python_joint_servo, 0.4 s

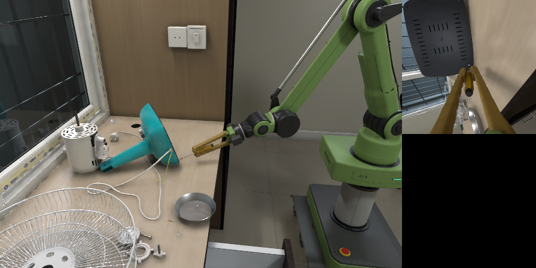R joints 69 29 146 -7 21 -91, 335 -783 50, 29 -88 -36, -26 29 -92, 8. Torso joints 14. Camera 1252 -644 606, -88 -12 -46, -13 99 0
arm.servo_j([1.200, 0.504, 2.550, -0.118, 0.369, -1.582])
arm.gripper.move(0.008)
torso.move(0.014)

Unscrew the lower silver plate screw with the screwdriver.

arm.servo_j([1.199, 0.503, 2.544, -0.112, 0.368, -2.397])
arm.gripper.move(0.000)
